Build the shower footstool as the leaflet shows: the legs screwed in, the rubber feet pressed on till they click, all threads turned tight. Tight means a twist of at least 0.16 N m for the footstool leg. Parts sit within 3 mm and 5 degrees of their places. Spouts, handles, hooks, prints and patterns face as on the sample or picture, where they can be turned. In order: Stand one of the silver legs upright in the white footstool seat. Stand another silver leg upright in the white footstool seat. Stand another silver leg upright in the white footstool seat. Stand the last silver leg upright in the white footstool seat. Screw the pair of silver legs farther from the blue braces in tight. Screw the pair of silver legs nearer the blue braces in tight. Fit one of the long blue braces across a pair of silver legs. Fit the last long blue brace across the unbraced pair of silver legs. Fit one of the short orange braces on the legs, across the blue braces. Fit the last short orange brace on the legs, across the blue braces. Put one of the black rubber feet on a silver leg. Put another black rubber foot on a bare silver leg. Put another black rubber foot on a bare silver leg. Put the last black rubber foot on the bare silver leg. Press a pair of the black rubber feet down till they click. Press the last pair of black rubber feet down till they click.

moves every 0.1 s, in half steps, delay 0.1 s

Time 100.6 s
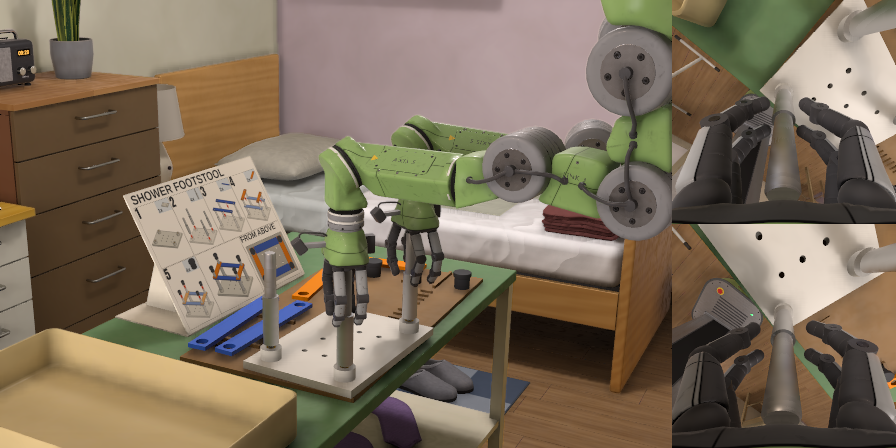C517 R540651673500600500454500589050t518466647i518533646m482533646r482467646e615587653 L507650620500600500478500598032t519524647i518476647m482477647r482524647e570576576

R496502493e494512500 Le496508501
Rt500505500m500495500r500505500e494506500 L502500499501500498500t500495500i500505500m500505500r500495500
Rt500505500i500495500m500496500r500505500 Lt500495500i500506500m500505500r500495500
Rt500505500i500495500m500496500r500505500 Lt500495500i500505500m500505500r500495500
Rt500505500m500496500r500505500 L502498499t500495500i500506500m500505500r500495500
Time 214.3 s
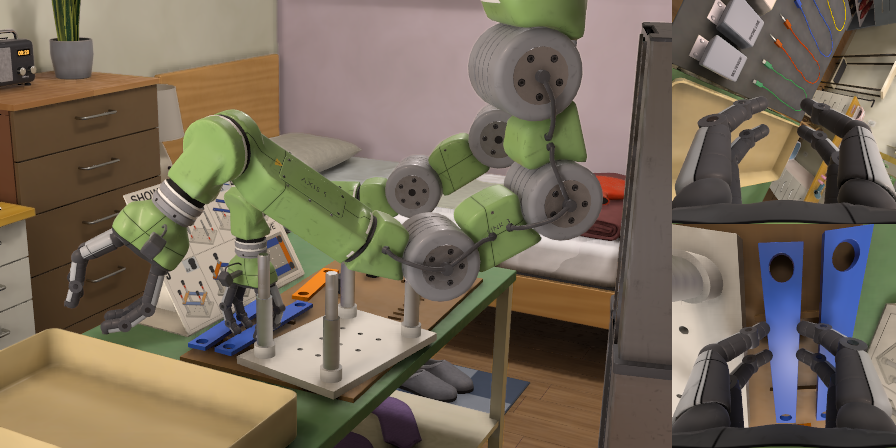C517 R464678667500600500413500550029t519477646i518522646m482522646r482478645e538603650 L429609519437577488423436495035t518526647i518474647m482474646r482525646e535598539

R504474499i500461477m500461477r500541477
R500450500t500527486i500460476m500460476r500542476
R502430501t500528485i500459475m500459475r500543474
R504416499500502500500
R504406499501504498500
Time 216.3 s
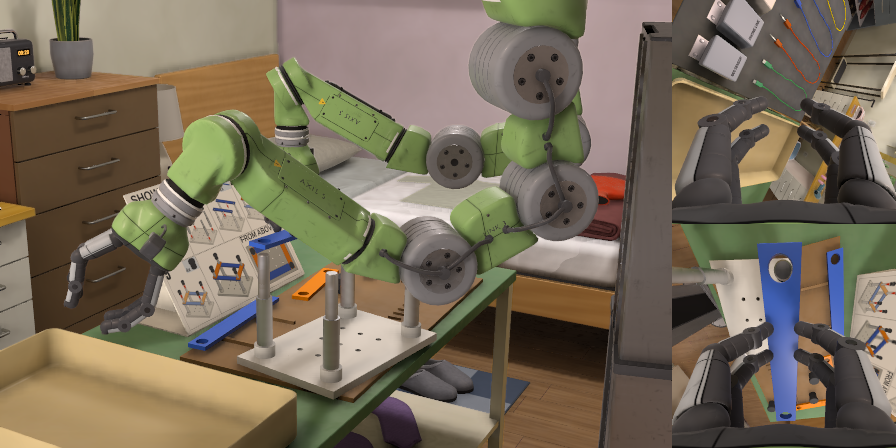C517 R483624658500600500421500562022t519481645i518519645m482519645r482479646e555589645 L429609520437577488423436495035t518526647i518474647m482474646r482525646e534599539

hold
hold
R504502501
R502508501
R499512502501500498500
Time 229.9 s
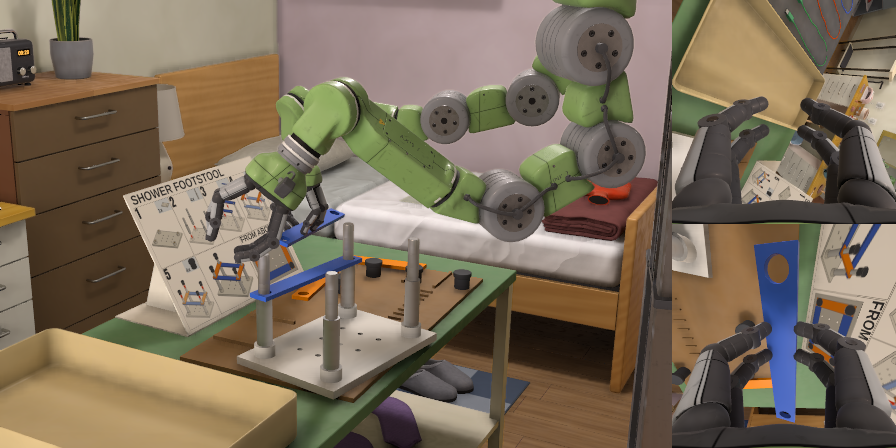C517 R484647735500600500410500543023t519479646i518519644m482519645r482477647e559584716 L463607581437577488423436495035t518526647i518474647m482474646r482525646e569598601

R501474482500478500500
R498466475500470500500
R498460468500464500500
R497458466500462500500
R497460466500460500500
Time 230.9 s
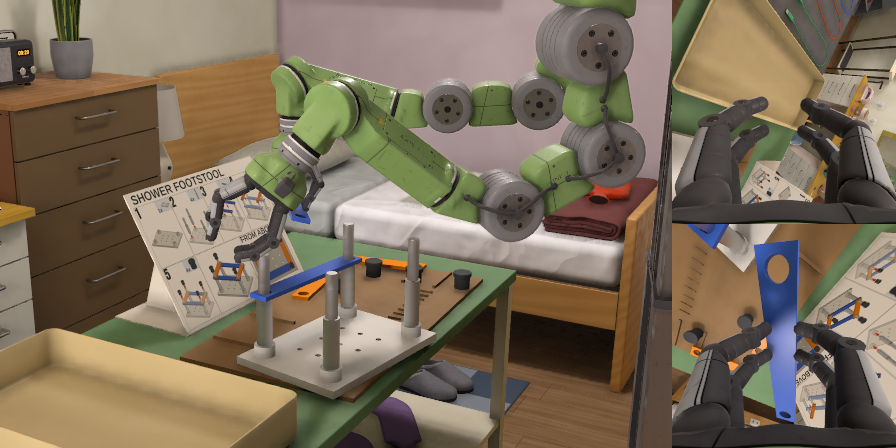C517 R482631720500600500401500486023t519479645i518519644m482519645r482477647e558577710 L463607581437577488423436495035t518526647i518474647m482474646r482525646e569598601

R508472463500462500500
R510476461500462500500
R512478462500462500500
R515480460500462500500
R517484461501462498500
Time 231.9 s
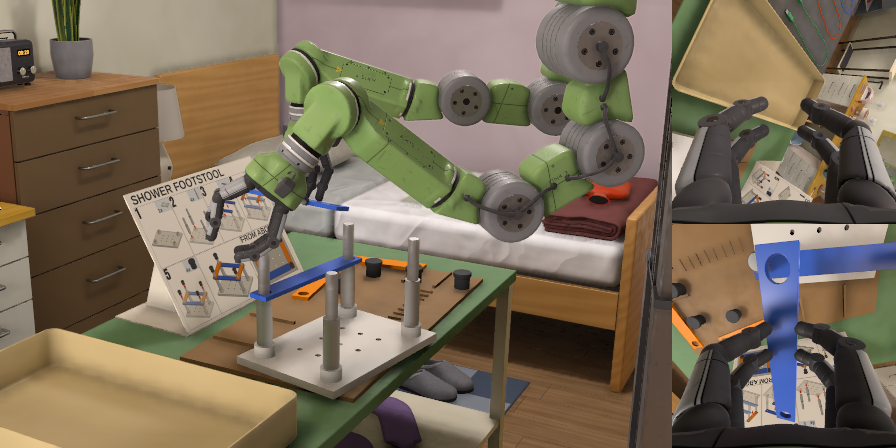C517 R488621697500600500438500422023t519480645i518520645m482520646r482478647e564572700 L463607581437577488423436495035t518526647i518474647m482474646r482525646e568598601

R526498455500462500500
R528498456500462500500
R528498458500462500500
R530498458498462499500
R532498459498462499500
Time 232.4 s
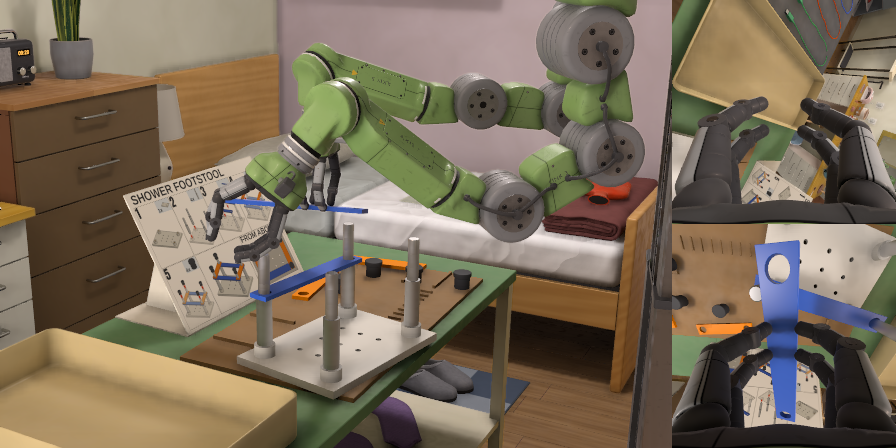C517 R494620686500600501466501406023t519480645i518520645m482520646r482478647e570573695 L463607581437577488423436495035t518526647i518474647m482474646r482525646e568598601

R532498459500462500500
R534498459500462500500
R535498462500462500500
R535498464500462500500
R536500464500462500500
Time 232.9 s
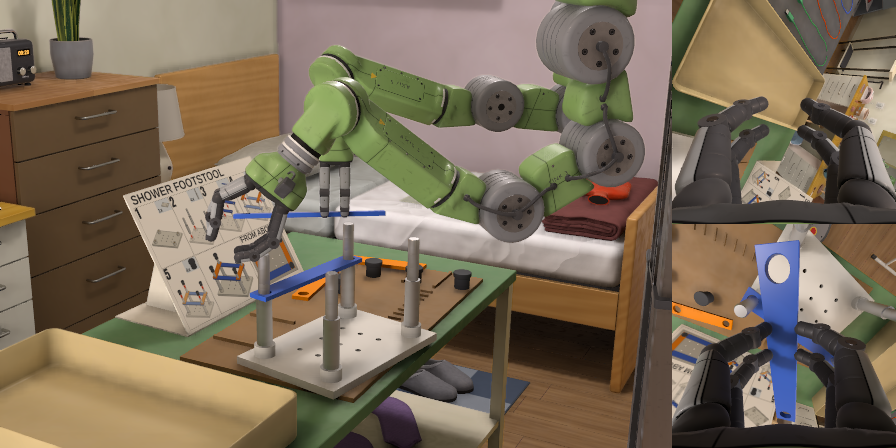C517 R503620674500600500504500400023t519480645i518520645m482520646r482478647e577573691 L463607581437577488423436495035t518526647i518474647m482474646r482525646e568598601

R538500465498462499500
R538498465498462499500e523508492
R538498465500462500500e521512491
R540498465500462500500e519516491 Le496500499
R542498468500462500500e520518493 Le498496499
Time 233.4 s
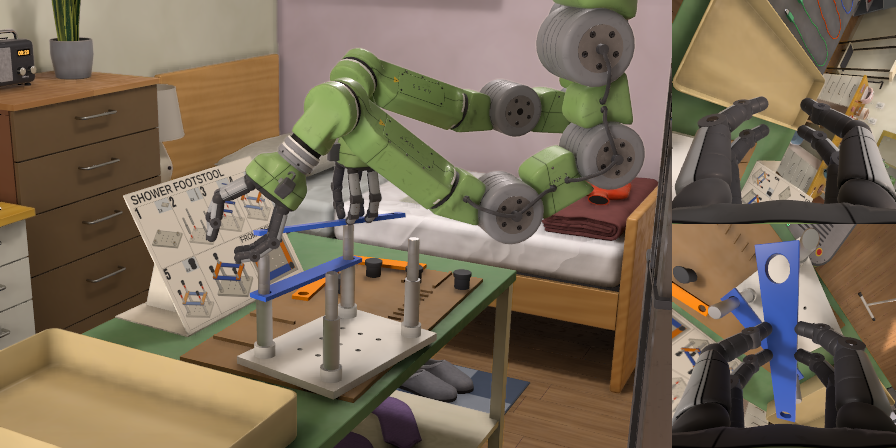C517 R513620664500600500539501408023t519480645i518520645m482520646r482478647e584575689 L463607581437577488423436495035t518526647i518474647m482474646r482525646e568598601

R542498468500462500500e520518493 Le500496500
R544500468500462500500e520514493 Le500496500
R543502470499462498500
R542508474499464498500
R537512477500468500500
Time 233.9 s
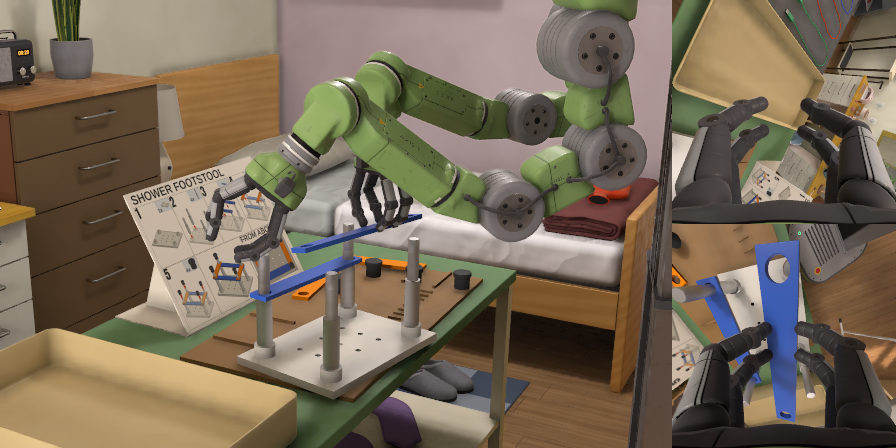C517 R523621655500600500569500427023t519480645i518520645m482520646r482478647e590579687 L463607581437577488423436495035t518526647i518474647m482474646r482525646e568598601

R527516482500478500500
R515514490498488499500
R507508498498494499500t500530483m500460478r500548462
hold
hold
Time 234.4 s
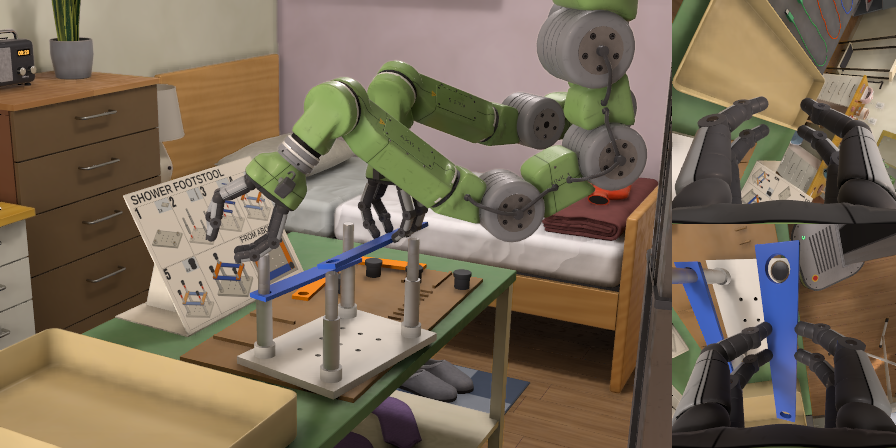C517 R528624652500600500579500439024t519480645i518520645m482520646r482478646e594581687 L463607581437577488423436495035t518526647i518474647m482474646r482525646e568598601

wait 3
R503498503
hold
R503498503
hold
hold
R504500501501500502500
R504500501503500505500
R502502501504502507500
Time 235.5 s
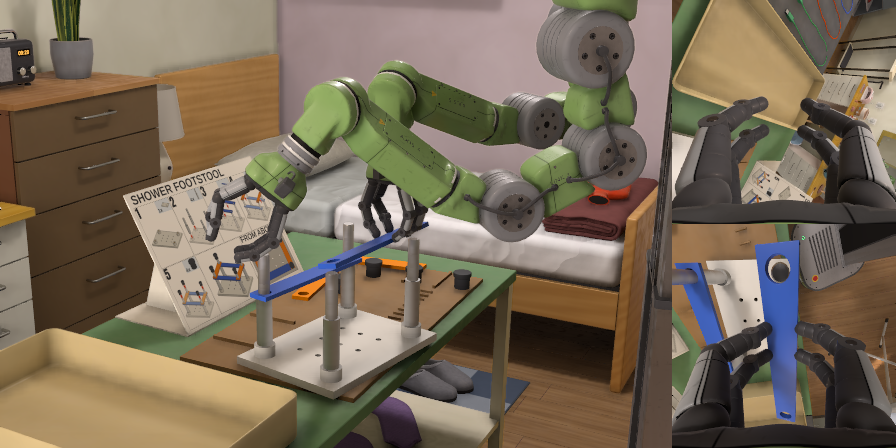C517 R528624652500600500579500438024t519480645i518520645m482520646r482478646e594581687 L463607581437577488423436495035t518526647i518474647m482474646r482525646e568598601

R502504501504502509500
R502506499506502510500
R502508499506502510500
R502510501506500510500
R502514501504500507500
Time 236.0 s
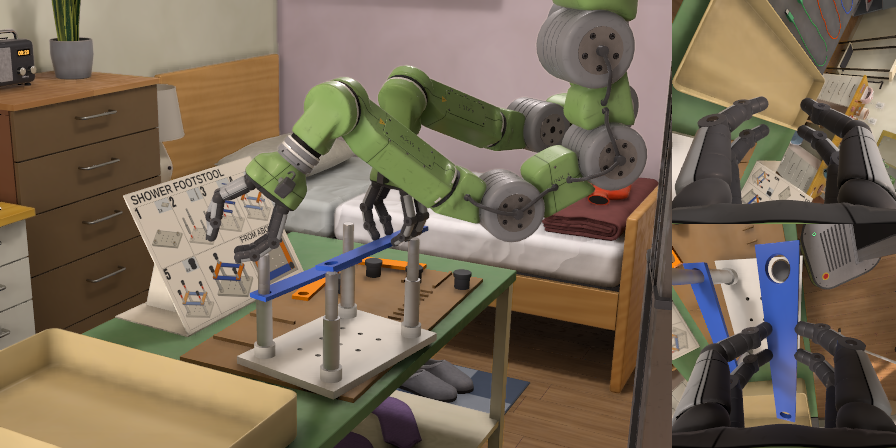C517 R528626651492600505578509437024t519480645i518520645m482520646r482478646e597583687 L463607581437577488423436495035t518526647i518474647m482474646r482525646e568598601

R504522501
R504528501
R503536503
R501542502t500530484r500548464
R501546502
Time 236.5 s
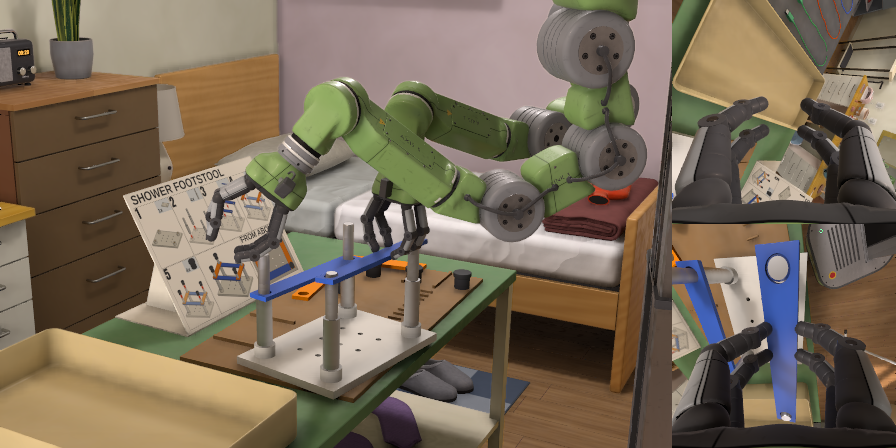C517 R528631651489599507577513438024t519480645i518520645m482520646r482478646e598588687 L463607581437577488423436495035t518526647i518474647m482474646r482525646e568598601

R501546502
R501544502
R501540502
R501530502
R501520502
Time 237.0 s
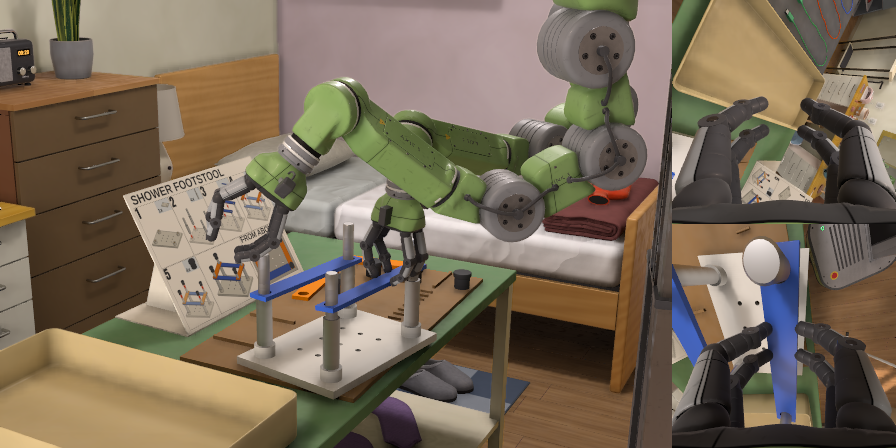C517 R528645651490599507577512438024t519480645i518520645m482520646r482478646e599594688 L463607581437577488423436495035t518526647i518474647m482474646r482525646e568598601

R501510502
hold
hold
hold
Rt500516494i500480494m500477492r500529486
Rt500499500i500499500m500499500r500500501
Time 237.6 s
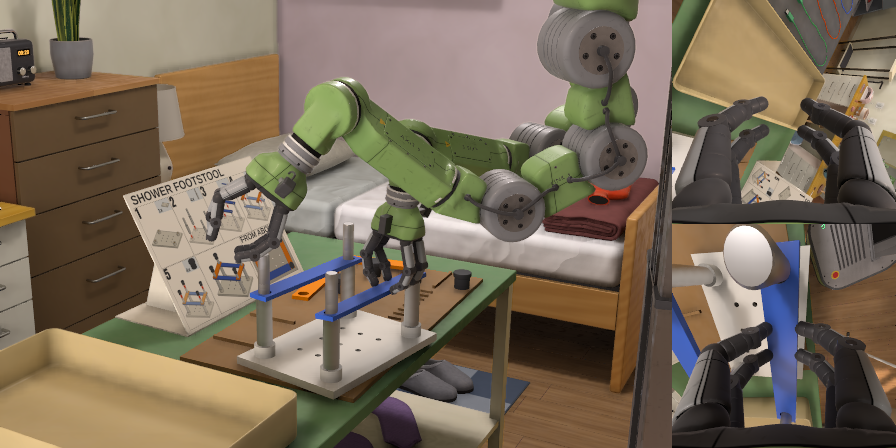C517 R528648651489599507577513438024t519480645i518520645m482520646r482478646e600595688 L463607581437577488423436495035t518526647i518474647m482474646r482525646e568598601

Ri500501500m500501500r500499500
Rt500498500r500498500
Rt500497500i500501499m500501499r500497499
Rt500496500i500502500m500502500r500496500
Ri500503500m500503500r500496500
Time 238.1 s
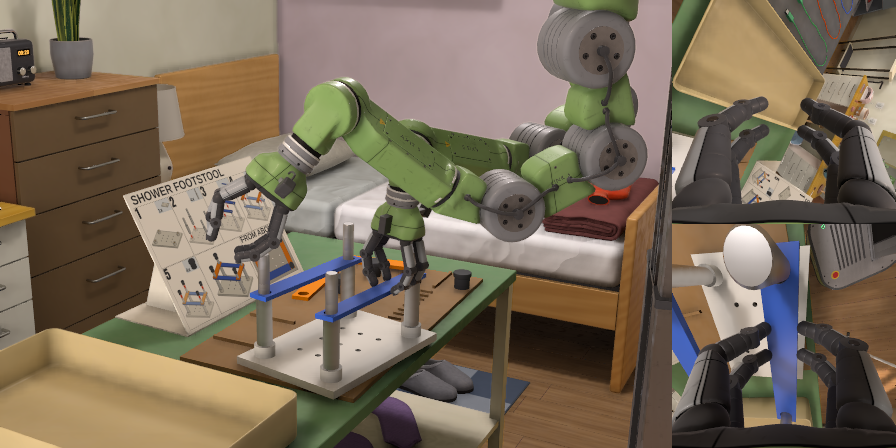C517 R528648651489599507577513438028t519478645i518523646m482523646r482477646e599595688 L463607581437577488423436495035t518526647i518474647m482474646r482525646e568598601

hold
hold
Rt500499501i500502500m500502500r500499500
R504492501t500498501r500499500
R504482501t500497501i500502501
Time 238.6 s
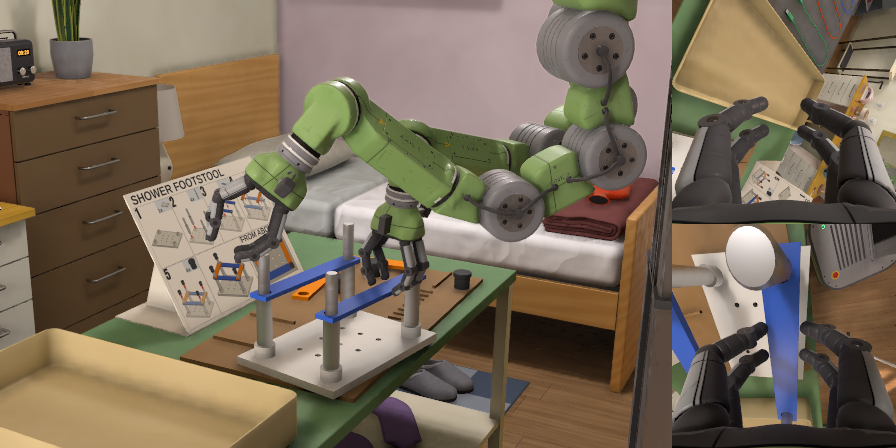C517 R528648652489599507577513438034t519475645i518526646m482526646r482473646e600595688 L463607581437577488423436495035t518526647i518474647m482474646r482525646e568598601

R500466506500504500500
R496448514498510499500
R494440523498516501500
R491442535498526501500
R488448546496534499500
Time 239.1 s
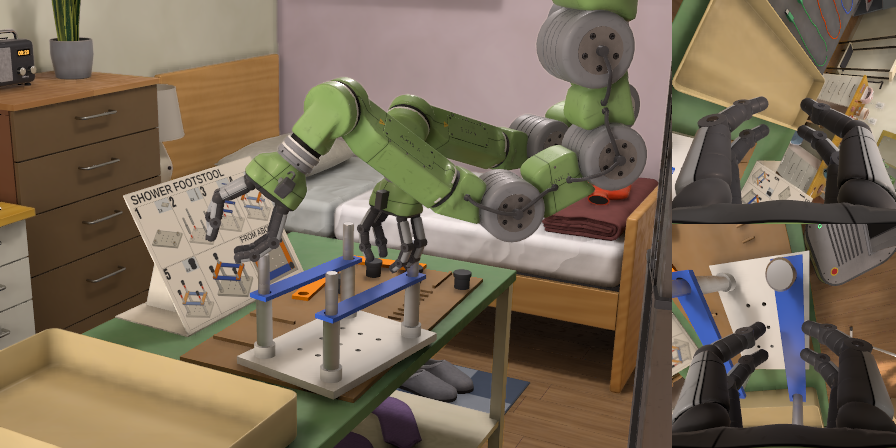C517 R527638654489599506573512433039t519473646i518528647m482528647r482472646e599591688 L463607581437577488423436495035t518526647i518474647m482474646r482525646e568598601

R486454552496538499500
R484460552496538501500
R484466552496538501500
R483468556498538501500
R483470556498538501500
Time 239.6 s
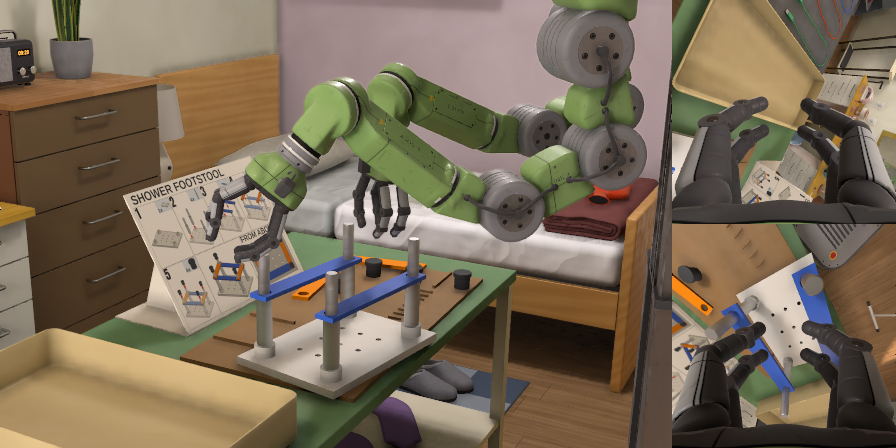C517 R522625668491599505543508410039t519473646i518528647m482528647r482472646e597587691 L463607581437577488423436495035t518526647i518474647m482474646r482525646e568598601

R483474557498538501500
R485478558496538499500
R484480560496538499500
R482482559498538501500
R482488561498538501500
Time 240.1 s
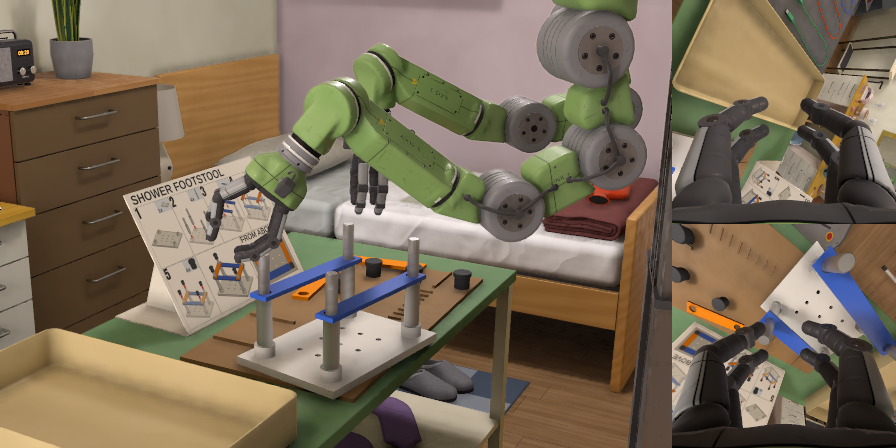C517 R517619684493600505509505401039t519473646i518528647m482528647r482472646e593584695 L463607581437577488423436495035t518526647i518474647m482474646r482525646e568598601

R482492561498538501500
R481494563498538501500
R481496563496538501500
R481498563496538499500
R481500563498538499500
